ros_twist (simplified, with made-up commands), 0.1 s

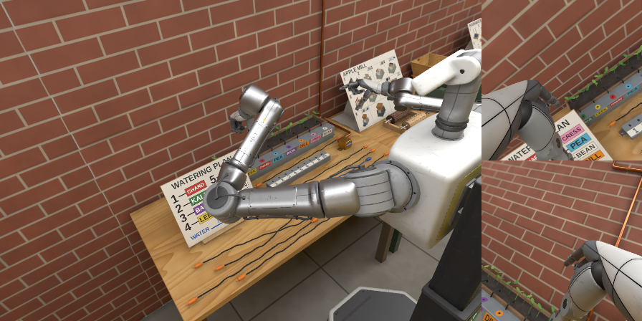R 646 -366 303, 57 41 -71, 71 17 68, 74, tips 9 -10 133, 17 112 134, 7 47 81, -11 43 72. L 630 239 369, 0 0 -100, -100 0 0, 73, tips 9 10 133, 17 -111 135, 7 -47 81, -11 -43 72. Base. Camera -227 740 1003, 70 -38 -60, -55 -83 -12

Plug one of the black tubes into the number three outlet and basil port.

right_twist: {linear: {x: -0.121, y: -0.032, z: -0.214}, angular: {x: 0.96, y: 1.37, z: -0.53}}
right_gripper: {position: 0.074}
right_thumb: {thumb_x: 0.000, thumb_y: 0.000, thumb_z: 0.000}
right_index: {index_x: 0.000, index_y: 0.000, index_z: 0.000}
right_middle: {middle_x: 0.000, middle_y: 0.000, middle_z: 0.000}
right_ring: {ring_x: 0.000, ring_y: 0.000, ring_z: 0.000}
left_twist: {linear: {x: 0.000, y: 0.000, z: 0.000}, angular: {x: 0.00, y: 0.00, z: 0.00}}
left_gripper: {position: 0.073}
left_thumb: {thumb_x: 0.000, thumb_y: 0.000, thumb_z: 0.000}
left_index: {index_x: 0.000, index_y: 0.000, index_z: 0.000}
left_middle: {middle_x: 0.000, middle_y: 0.000, middle_z: 0.000}
left_ring: {ring_x: 0.000, ring_y: 0.000, ring_z: 0.000}
cmd_vel: {linear: {x: 0.000, y: 0.000}, angular: {z: 0.00}}
